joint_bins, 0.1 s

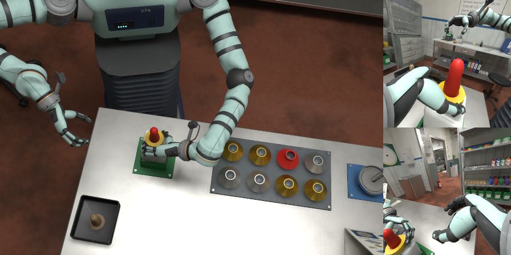R joints 85 97 -73 130 72 -30 116, 495 -179 1093, 16 79 -60, 98 -20 0, 48, tips 12 9 104, 18 69 105, 3 70 105. L joints 68 31 -42 65 150 -100 21, 492 12 968, -75 -32 -57, -40 92 0, 58, tips 16 -3 105, 16 -74 105, 2 -74 104. Torso joints 224. Camera 1024 -19 2186, -41 12 -90, 15 99 5

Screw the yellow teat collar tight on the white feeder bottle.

128 128 128 128 128 128 128 153 128 128 128 128 128 128 128 128 128 128 127 128 127 129 127 128 232 127 132 128 128 124 128 128 124 128 128
